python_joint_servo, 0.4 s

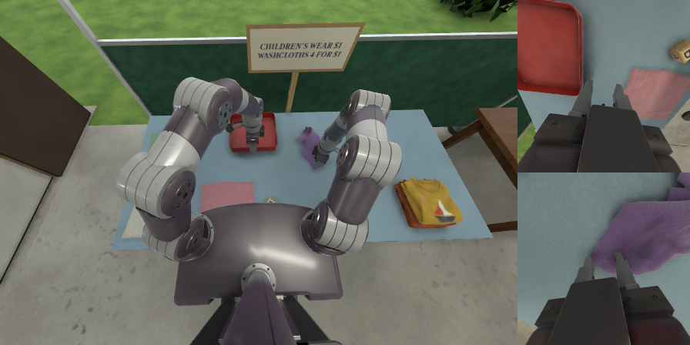R joints 19 45 40 77 0 17 -93, 431 -316 35, 1 0 -100, 96 -29 1, 40. L joints -25 23 45 71 0 41 -67, 447 6 183, 0 0 -100, -100 4 0, 40. Torso joints 753. Base. Camera 2 -3 847, 42 -1 -91, -3 -100 0
right.servo_j([0.331, 0.793, 0.698, 1.345, 0.007, 0.293, -1.616])
right.gripper.move(0.040)
left.servo_j([-0.442, 0.407, 0.784, 1.240, -0.006, 0.707, -1.167])
left.gripper.move(0.040)
torso.move(0.753)
base.move(0.000, 0.000, 0.000)

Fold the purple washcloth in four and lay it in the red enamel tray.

right.servo_j([0.336, 0.817, 0.702, 1.327, 0.018, 0.273, -1.630])
